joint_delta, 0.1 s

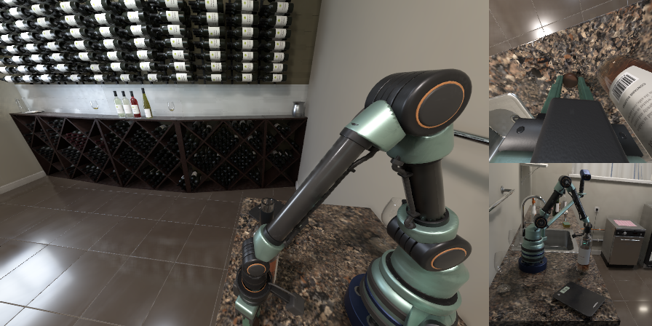R joints -55 24 127 29 33, 192 276 35, 0 0 -100, 39 -92 0, 30. Camera 53 404 539, 72 -55 -43, -61 -80 0

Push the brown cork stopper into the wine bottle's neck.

R500498501502500470
